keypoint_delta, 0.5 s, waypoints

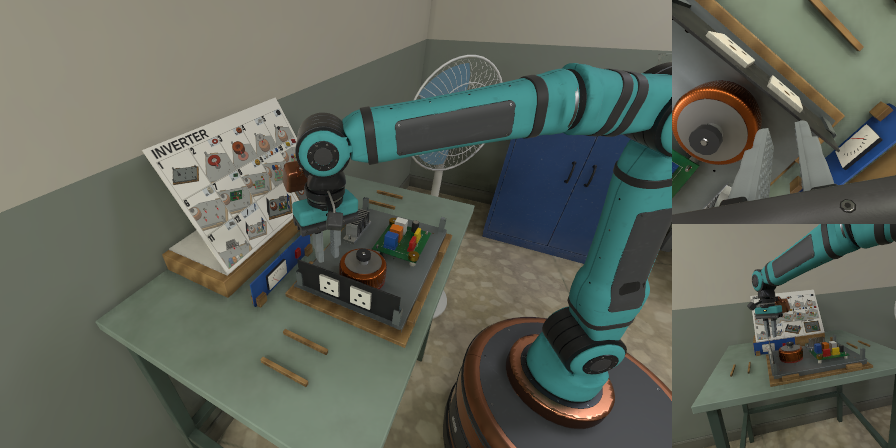R -22 427 505, 0 100 0, -91 0 -42, 21. Base. Camera 1385, -1 58 82, 100 1 0

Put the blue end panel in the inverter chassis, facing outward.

R428514558501499468497499530 B500501500
